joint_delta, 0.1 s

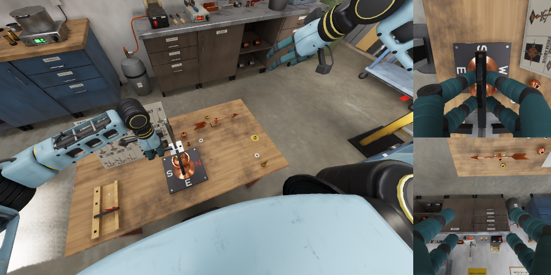R joints 104 96 -75 123 87 -81 -63, 454 -399 552, 62 0 -79, 0 100 0, 65, tips 19 -41 131, 19 41 131, -19 40 131, -19 -40 131. L joints 69 32 -81 105 72 -92 -109, 427 78 280, 0 1 -100, 100 0 0, 6, tips 19 10 130, 19 -12 130, -19 -11 130, -19 11 130. Torso joints 797. Base. Camera 119 -25 783, 51 -18 -84, -34 -94 0

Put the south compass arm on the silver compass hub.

R500500500500500500500499t500500500i500500499m500500500r500500500 L495498496496494506499494t500482491i500530482m500529482r500473483 B500500500
